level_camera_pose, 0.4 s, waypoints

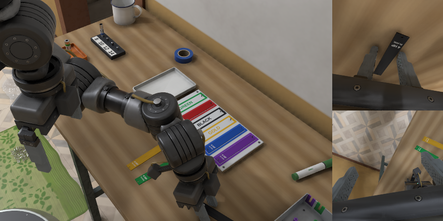R -182 472 395, 0 100 0, 26 0 97, 110. L 90 731 401, 32 94 -15, 45 -1 89, 34. Camera 746, 0 72 70, 100 0 0
R454618349500600500526500597110 L523683350532594485545499589034

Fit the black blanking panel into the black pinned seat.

R455618349 L524681351531594485545500589031
